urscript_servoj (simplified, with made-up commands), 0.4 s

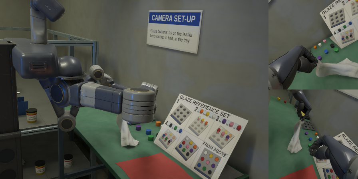R joints 63 94 -97 110 102 -36 -8, 463 -127 178, 5 19 -98, 64 75 18, 0, tips 14 43 125, 25 51 125, 6 56 126, -10 40 66, -21 39 60. L joints -16 26 -2 120 -10 -100 15, 481 100 180, 17 -8 -98, -98 -2 -17, 0, tips 15 -39 123, 24 -47 125, 6 -45 124, -10 -43 56, -22 -41 51. Torso joints 609. Base. Camera -177 -1061 627, 51 82 -26, 85 -52 6
right: servoj([1.1074, 1.6322, -1.6870, 1.9147, 1.7733, -0.6259, -0.1417])
right: rq_move(255)
right: set_thumb([0.014, 0.043, 0.125])
right: set_index([0.025, 0.051, 0.125])
right: set_middle([0.006, 0.056, 0.126])
right: set_ring([-0.010, 0.040, 0.066])
right: set_little([-0.021, 0.039, 0.060])
left: servoj([-0.2840, 0.4623, -0.0327, 2.0985, -0.1728, -1.7509, 0.2562])
left: rq_move(255)
left: set_thumb([0.015, -0.039, 0.123])
left: set_index([0.024, -0.047, 0.125])
left: set_middle([0.006, -0.045, 0.124])
left: set_ring([-0.010, -0.043, 0.056])
left: set_little([-0.022, -0.041, 0.051])
set_torso([0.609])
set_base([0.000, 0.000, 0.0000])

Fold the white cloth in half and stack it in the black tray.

right: set_thumb([0.017, 0.065, 0.115])
right: set_index([0.021, 0.042, 0.120])
right: set_middle([0.005, 0.045, 0.120])
right: set_ring([-0.010, 0.040, 0.063])
right: set_little([-0.021, 0.039, 0.057])
left: set_thumb([0.022, -0.081, 0.098])
left: set_index([0.015, -0.026, 0.113])
left: set_middle([0.003, -0.026, 0.111])
left: set_ring([-0.011, -0.042, 0.056])
left: set_little([-0.021, -0.041, 0.051])
